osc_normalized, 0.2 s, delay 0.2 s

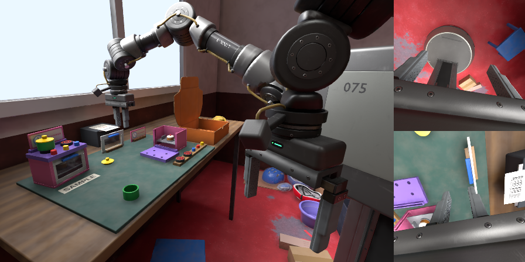R 446 -706 919, -1 0 -100, 59 -81 -1, 32. L 314 -38 931, 0 0 -100, 0 -100 0, 110. Camera 537 125 1122, -44 -85 -28, -89 46 2

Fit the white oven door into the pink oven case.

[0.032, -0.009, -0.009, 0.000, 0.000, 0.000, 0.42, 0.001, 0.000, 0.000, 0.000, 0.000, 0.000, -1.00]
